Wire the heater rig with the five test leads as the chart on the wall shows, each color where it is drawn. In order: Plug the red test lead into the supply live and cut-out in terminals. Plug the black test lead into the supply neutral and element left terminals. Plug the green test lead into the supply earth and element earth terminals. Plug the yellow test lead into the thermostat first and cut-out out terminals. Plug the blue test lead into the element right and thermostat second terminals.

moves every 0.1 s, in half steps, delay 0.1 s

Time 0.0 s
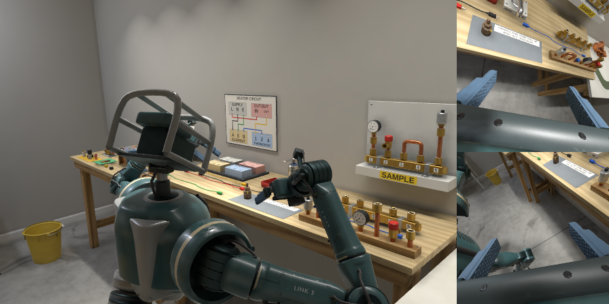C512 R525590504466555576593507537110e559618418 L478581607575564512546462420110e390605599

hold
R500496500 L500496500
R500488500e500488500 L500488500e500488500
R500476500e499476498 L500476500e500476500
R500464500e499464498 L500464500e500466500
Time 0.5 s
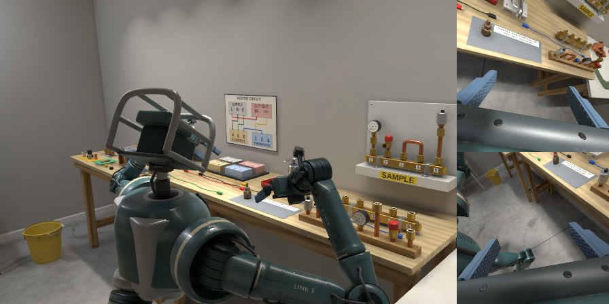C512 R525587504466555576593507537110e559615418 L478578607575564513546462420110e389602599

R500454500e501456502 L500454500e500454500
R500446500e503448505 L500446500e497442499
R500450500e502452503 L500450500e497448499
R500454500e501454502 L500454500e500454500
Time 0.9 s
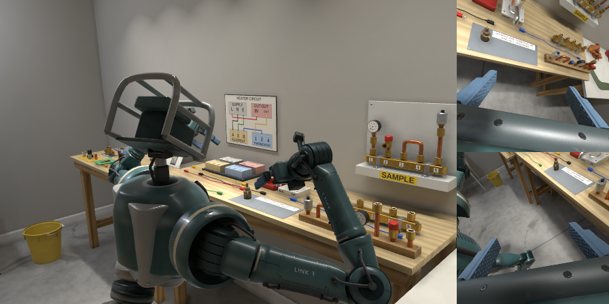C512 R525577504466555576593507537110e559605418 L477567607575565513546462420110e389591599

R500456500e500458500 L500456500e500458500
R500458500e499458498 L500456500e500458500
R500458500e499458498 L500458500e500460500
R500456500e500454500 L500456500e500456500
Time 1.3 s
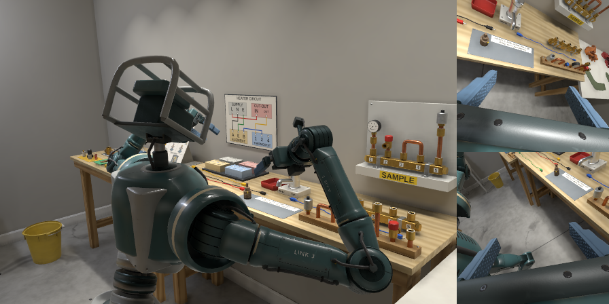C512 R525567505466555576593507537110e559596418 L477558607575564512546462420110e389581599

R500456500e500456500 L500456500e500456500
R500456500e500456500 L500454500e500454500
R500456500e500456500 L500456500e500456500
R500458500e500458500 L500458500e500458500
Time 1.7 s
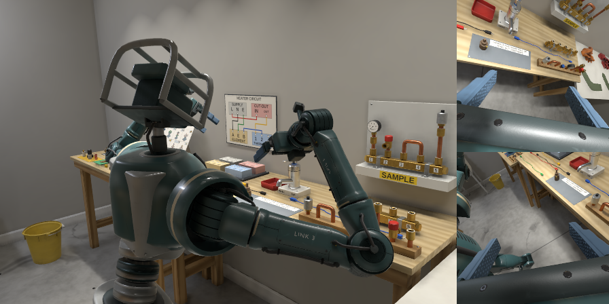C512 R525557505466555576593507537110e559586419 L477548607575565513546462420110e389571599

R500460500e499458498 L500460500e500460500
R500460500e499458498 L500460500e501460502
R500464500e498462497 L500464500e503466501
R500474500e497470495 L500474500e505478501
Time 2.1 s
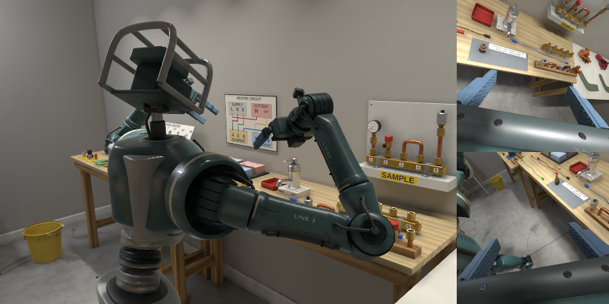C512 R525549505466555576593507537110e559577418 L477540607575564513546462420110e389563599

R500486500e498484492 L500486500
Re499496498
hold
L500500500
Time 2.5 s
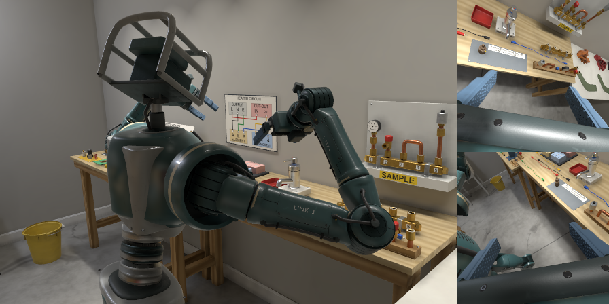C512 R525547504466555576593507537110e559575417 L478538607575564512546462420110e390562599

hold
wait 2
B501502500
B502504501
B502506501
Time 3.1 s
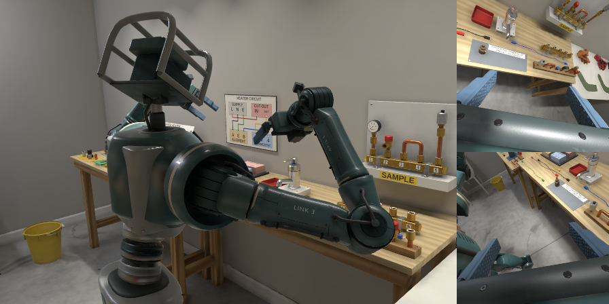C512 R525547505466555576593507537110e559575418 L477538608575564513546462420110e390562600

B503508501
B504510501
B505512501
B506513502
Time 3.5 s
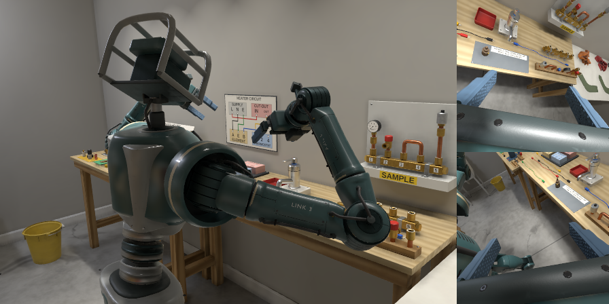C512 R524547510465555576593507537110e558575423 L476538613575564513546462420110e388562604

B506515502
B507517502
B508519502
B508521503
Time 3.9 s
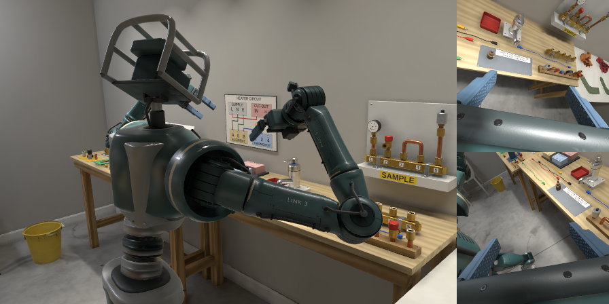C512 R523547518465555576592507538110e557575432 L474538620575564513547462420110e386562611

B509522503
B510524503
B510525504
B511527504
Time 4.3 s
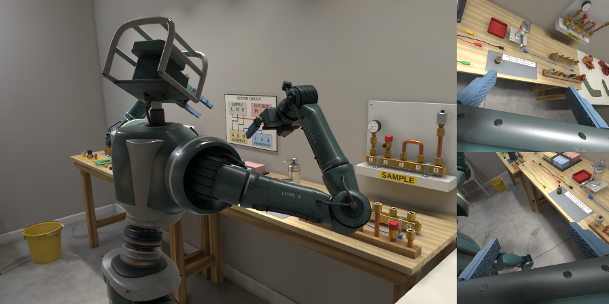C512 R521547530464555576592507539110e556575443 L471538632575565514548462421110e383562621

B511528504
B512530504
B513531504
B514533504
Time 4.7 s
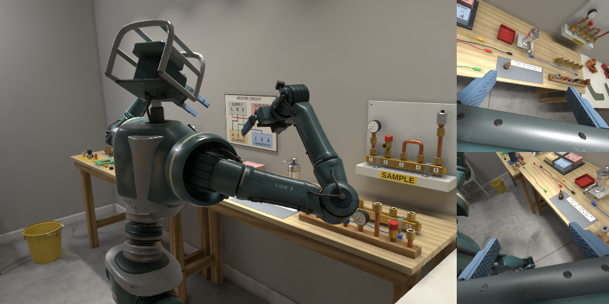C512 R518547544463555575591507540110e554575458 L466538645575564515549462421110e379562634

B514534504
B514535505
B514535505
B514536505
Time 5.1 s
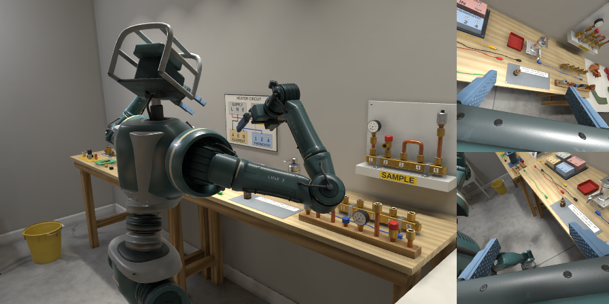C512 R514547561462555575591507541110e552575476 L461538662575564516550462422110e374562649

B515537505
B516539505
B516539505
B516540505
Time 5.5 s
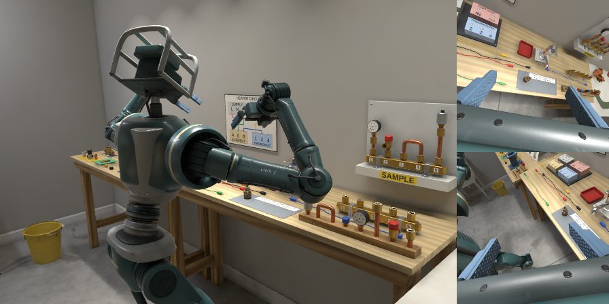C512 R510547580461555574590507542110e549575495 L456538679574565517551462423110e369562666

B516540505
B516541505
B517541506
B517541506
